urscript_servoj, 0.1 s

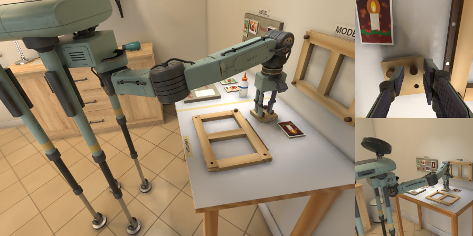R joints 45 103 -88 79 103 -94 -69, 812 -43 53, 0 0 -100, -97 -25 0, 30. Torso joints 562. Base. Camera 598 -685 478, -16 80 -58, 99 12 -10
servoj([0.7830, 1.7990, -1.5331, 1.3831, 1.7903, -1.6461, -1.2097])
rq_move(190)
set_torso([0.562])
set_base([0.000, 0.000, 0.0000])

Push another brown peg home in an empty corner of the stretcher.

servoj([0.7839, 1.7854, -1.5388, 1.3920, 1.7791, -1.6359, -1.2038])
